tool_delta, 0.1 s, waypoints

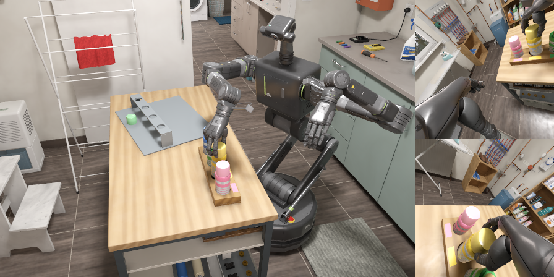R 27 791 1100, 0 100 -4, -57 -3 -82, 43, tips 16 18 124, 27 77 125, 5 75 124, -10 43 56, -22 42 51. L 382 717 1077, 0 100 0, 59 0 81, 96, tips 15 12 123, 21 -106 124, 4 -106 125, -13 -107 122, -28 -104 102. Base. Camera 950, -1 55 83, 100 2 0

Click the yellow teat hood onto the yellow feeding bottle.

R499501470502499500485t505548479i494473493m500475491r500499500l500500500 L500499500500500501500 B500501500
